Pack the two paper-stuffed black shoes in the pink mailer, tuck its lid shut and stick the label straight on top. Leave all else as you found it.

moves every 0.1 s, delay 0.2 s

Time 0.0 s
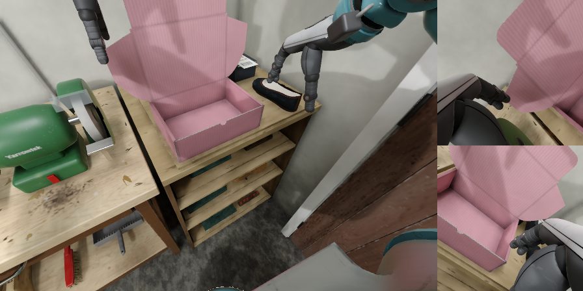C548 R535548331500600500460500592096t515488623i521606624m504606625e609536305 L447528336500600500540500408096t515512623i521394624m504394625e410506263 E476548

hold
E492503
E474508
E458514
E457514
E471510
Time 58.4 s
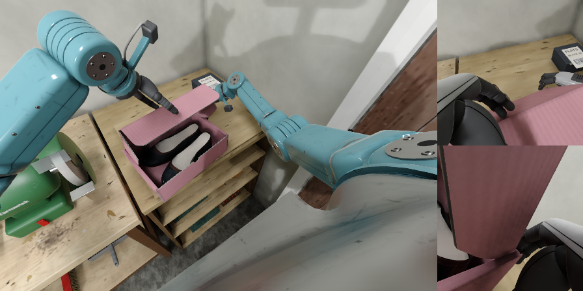C551 R475625389464593495410467530066t515506625i521587626m504588626e544584323 L465572338553583517568471432067t515494625i521412626m505412625e414555261 E466552

L500501500t500503500i500497500m499497500
R500500497500499500500 L503512501t500504500i500496500m499496500
R500500495 L506526501502499502500
R500501496 L513535494509499509500
L519537485517499517500
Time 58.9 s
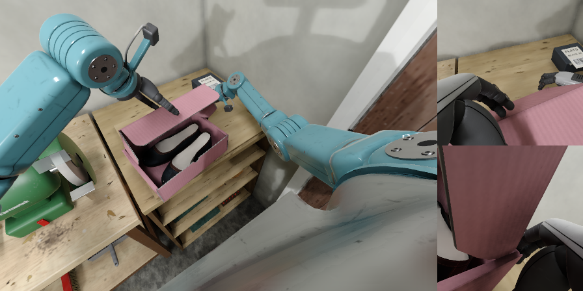C551 R475625388464593495410467529066t515506625i521587626m504588626e544585322 L466575338553583518568471432074t515497625i521409626m504408625e415558260 E466552

L520536481522500521500
L516537484523500522500t500497500i500501500m500502500e505519493
R500500500 L508534492520500520500t500494500i500503500
L501530500516500516500m500502500
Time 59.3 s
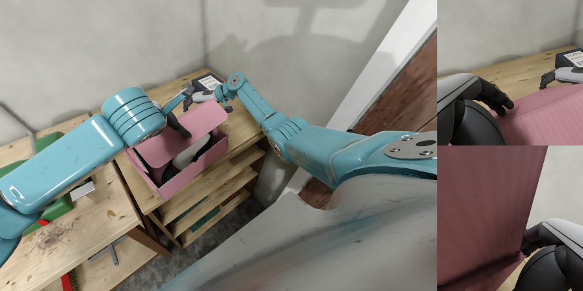C551 R475625387464593495410467529066t515506625i521587626m504588626e544585322 L472590333531586540571506430076t515498625i521408626m504407625e416567256 E466552

L494524507509500510500t500495500i500503500m500503500
L489519511t500495500i500503500m500504500
L491516509502500502500
L496518503504500505500t500494500i500502500
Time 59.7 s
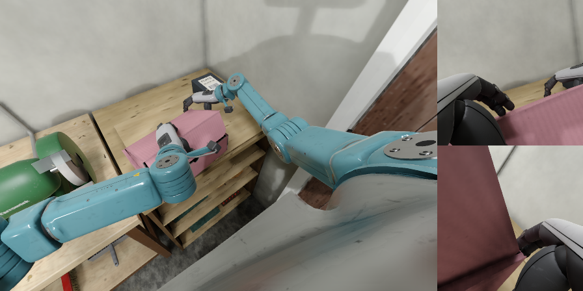C551 R475625387464593495410467529066t515506625i521587626m504588626e544585322 L472601334515582556567533434070t516496625i521412626m504410625e417572255 E466552

L501521499508499509500t500494500e508509499
L503524496510499510500t500496500i500499500e512511499
L507516492500499500500t500497500m499502500e507509498
L511504489487499487500t500498500i500498499e500503498
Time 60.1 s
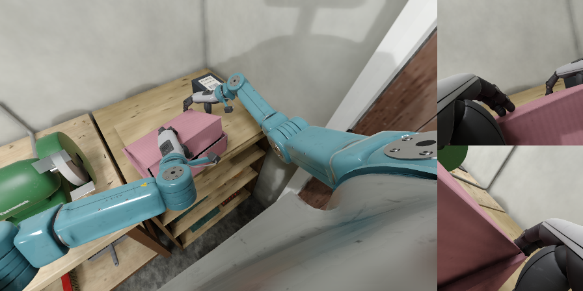C551 R475625387464593495410467529066t515506625i521587626m504588626e544585322 L471608335508577563563545437069t515496624i521414626m504410625e420575254 E466552

L511502489479499480500i500498500e496501497
L508505492479500479500t500504500i500496500m500503500e495502496
L504510496483500483500e495503496
L501510499488500488500
